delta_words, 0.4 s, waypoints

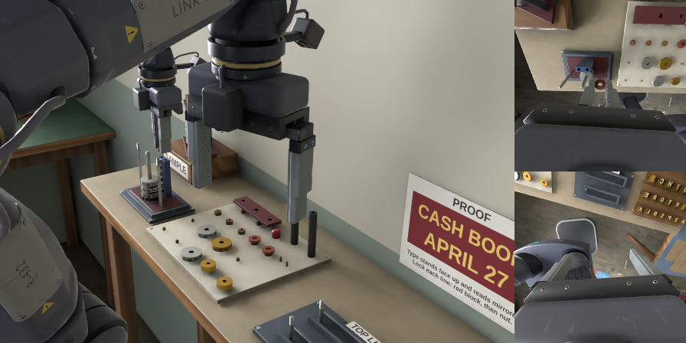R -10 268 555, 0 100 0, 78 0 -62, 110. L -180 434 1106, 0 100 0, 49 0 -87, 20. Camera 567, 0 41 91, 100 0 0

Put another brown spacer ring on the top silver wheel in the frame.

R right 0 tipaway 0 L left 33 down 2 away 24 ccw 3 close 19
